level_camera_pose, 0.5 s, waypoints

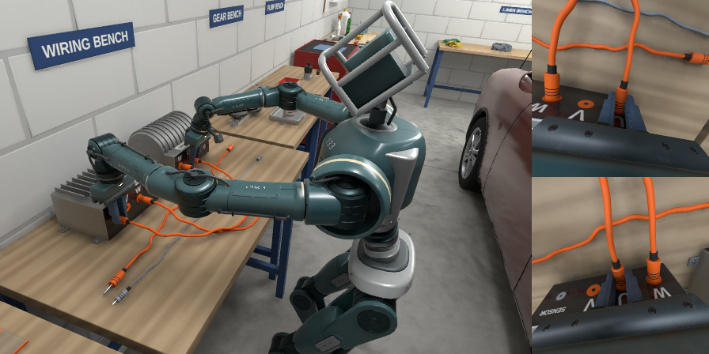R -227 618 1167, -23 97 8, -33 0 -94, 17. L -364 615 796, 5 100 -3, -35 -1 -94, 17. Base. Camera 685, 3 50 86, 100 -6 0
R443655542477597508467500406017 L409654449505600497465499406017 B500500500

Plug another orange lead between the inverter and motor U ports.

R442655542475597508467500406000 L408654449503600498465499406000
